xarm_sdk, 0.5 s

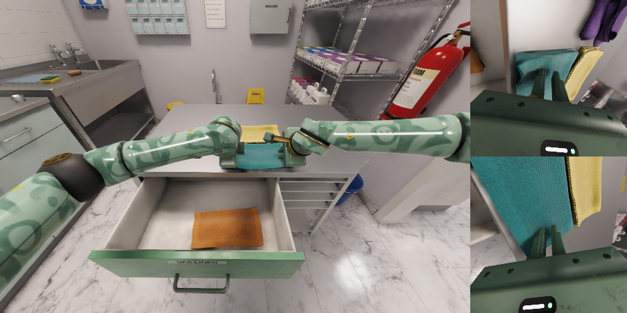R 658 -166 872, 65 6 -76, 76 0 65, 11. L 653 10 871, 63 -9 -77, 77 0 64, 14. Base. Head 0 40. Camera 226 0 1221, 77 0 -64, 0 -100 0
right.set_servo_cartesian([658.1, -166.2, 871.6, 139.5, -2.4, 92.2])
right.set_gripper_position(87)
left.set_servo_cartesian([652.5, 9.8, 871.2, 140.4, 3.9, 87.0])
left.set_gripper_position(104)
base.move(0.0, 0.0, 0.0)
head.move(0.0, 39.9)

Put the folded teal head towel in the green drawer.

right.set_servo_cartesian([660.9, -166.1, 868.2, 139.6, -2.5, 92.2])
right.set_gripper_position(88)
left.set_servo_cartesian([654.2, 9.7, 869.5, 140.4, 3.9, 87.0])
left.set_gripper_position(105)
base.move(0.2, 0.0, 0.0)
